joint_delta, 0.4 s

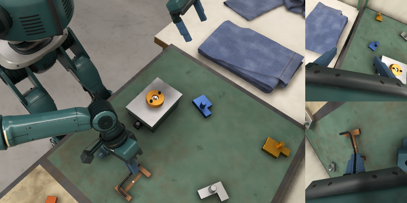R joints 92 34 -100 92 -116 68 156, 597 -151 41, 49 -2 -87, -87 1 -49, 4. L joints 110 70 -91 126 69 -82 -115, 476 297 197, 64 10 -76, 15 -99 0, 110. Torso joints 334. Base. Camera 739 -323 746, -29 46 -84, 78 62 7

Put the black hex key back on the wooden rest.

R490493481497485480517496 L501500500500501499500500 B500500500
